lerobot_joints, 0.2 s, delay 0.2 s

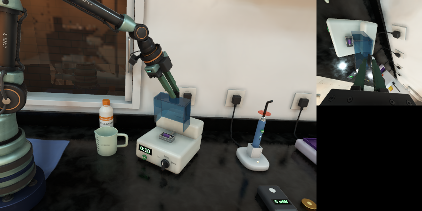R joints 22 3 111 29 64, 466 -187 1141, 55 -22 -81, 84 14 53, 16. Camera -106 -590 1366, 72 59 -37, 65 -75 7
{"j1.pos": 21.8, "j2.pos": 3.4, "j3.pos": 110.9, "j4.pos": 29.4, "j5.pos": 64.1, "grip.pos": 20}

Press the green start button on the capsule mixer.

{"j1.pos": 24.8, "j2.pos": -3.9, "j3.pos": 127.6, "j4.pos": 16.3, "j5.pos": 62.7, "grip.pos": 20}
